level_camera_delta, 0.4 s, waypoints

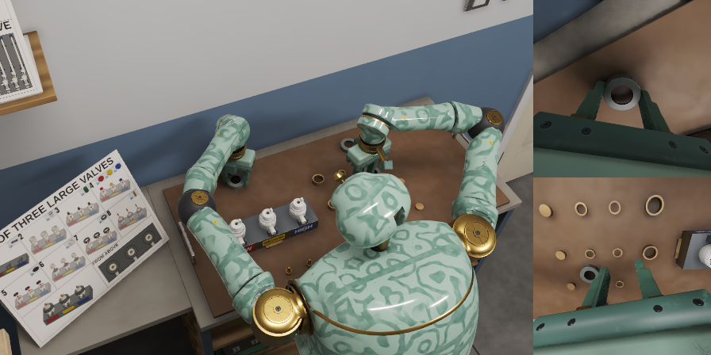R 271 1204 991, -1 100 0, -83 0 -56, 39. L -83 1314 1062, 1 100 0, 97 -1 -26, 52. Base. Camera 1348, 0 78 63, 100 -1 0

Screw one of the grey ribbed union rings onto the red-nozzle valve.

R500500500 L507408383500500500490 B500500500
